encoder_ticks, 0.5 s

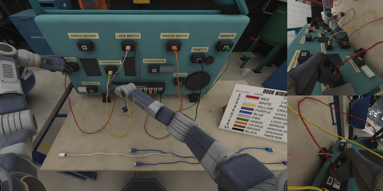R joints -18 57 -48 38 44 -31 -65, 648 193 133, 71 2 -71, -3 100 -1, 4, tips 17 32 124, 16 58 125, 7 45 63, -10 43 56, -22 42 51. L joints 43 74 -20 37 71 -93 -125, 650 429 318, 66 0 -75, 1 100 1, 3, tips 17 -34 124, 16 -59 125, 6 -45 63, -10 -43 56, -22 -42 51. Torso joints 592. Base. Head 0 48. Camera 107 2 711, 67 0 -74, 0 -100 0
1842,2700,1499,2483,2544,1701,1311,4,17,32,124,16,58,125,7,45,63,-10,43,56,-22,42,51,2533,2885,1825,2473,2861,989,629,3,17,-34,124,16,-59,125,6,-45,63,-10,-43,56,-22,-42,51,592,0,0,2048,2048,2594

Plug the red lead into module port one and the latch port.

1830,2718,1503,2439,2562,1712,1284,0,18,61,112,22,28,110,7,45,63,-10,43,56,-21,41,51,2520,2901,1819,2439,2851,1012,611,0,18,-63,111,22,-30,111,6,-45,62,-10,-43,55,-22,-42,51,591,0,0,2048,2050,2594
